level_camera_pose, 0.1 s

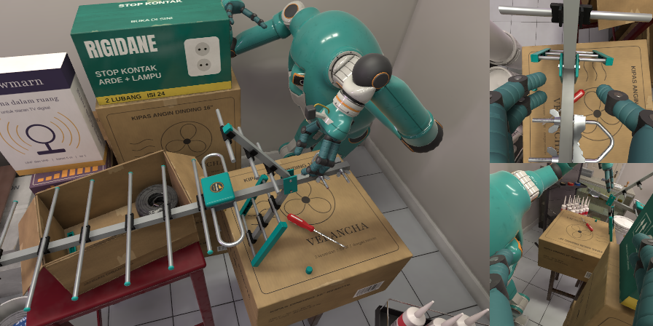R 9 501 1148, 46 27 -84, -81 -26 -53, 126, tips 0 -75 146, 12 74 147, -12 74 147. L 140 540 516, -46 87 -16, -23 7 97, 55, tips 0 37 146, 12 -35 147, -12 -35 147. Camera 865, 0 73 68, 100 0 0
R502625537546527416419474447126t500500500i500500500m500500500 L535635379454587484477507597055t500500500i500500500m500500500

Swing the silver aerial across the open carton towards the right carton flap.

L534636378454587484477506597049t500496499i500503499m500503499
